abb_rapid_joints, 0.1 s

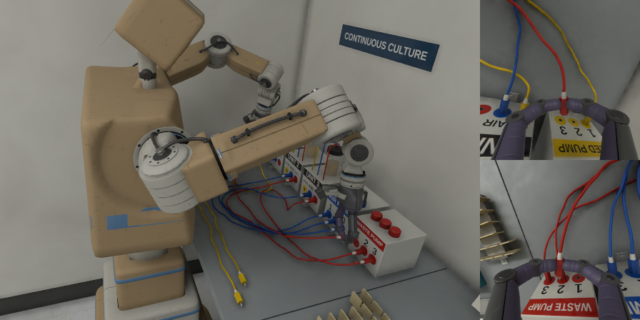R joints 116 6 -133 71 -72 32 78, 465 -244 74, -7 -20 -98, 32 93 -21, 6, tips 0 -12 128, 0 10 130. L joints 116 21 -134 72 -75 26 66, 466 356 74, -8 19 -98, -36 91 21, 5, tips 0 16 131, 0 -5 132. Torso joints 423. Base. Camera -57 -782 635, 34 82 -46, 94 -35 7
T_ROB_R: MoveAbsJ [115.9,5.8,-132.5,71.5,-72.4,32.2,77.8], vmax, fine, tool0;
T_ROB_R: g_MoveTo 5.5;
T_ROB_R: Set_thumb [0.0,-11.7,128.4];
T_ROB_R: Set_index [0.0,10.4,129.9];
T_ROB_L: MoveAbsJ [115.8,20.8,-133.6,71.8,-75.4,26.4,65.7], vmax, fine, tool0;
T_ROB_L: g_MoveTo 5.0;
T_ROB_L: Set_thumb [0.0,16.4,130.7];
T_ROB_L: Set_index [0.0,-5.2,131.9];
Set_torso [423.4];
Set_base [0.0,0.0,0.0];

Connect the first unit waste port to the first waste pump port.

T_ROB_R: MoveAbsJ [116.0,5.2,-133.1,71.3,-72.0,32.1,75.9], vmax, fine, tool0;
T_ROB_R: g_MoveTo 0.0;
T_ROB_R: Set_thumb [0.0,8.3,113.4];
T_ROB_R: Set_index [0.0,-21.4,98.4];
T_ROB_L: MoveAbsJ [115.7,19.0,-132.9,72.3,-75.5,26.2,65.5], vmax, fine, tool0;
T_ROB_L: g_MoveTo 0.0;
T_ROB_L: Set_thumb [0.0,-8.5,110.6];
T_ROB_L: Set_index [0.0,29.4,94.4];
Set_base [0.2,0.1,0.0];
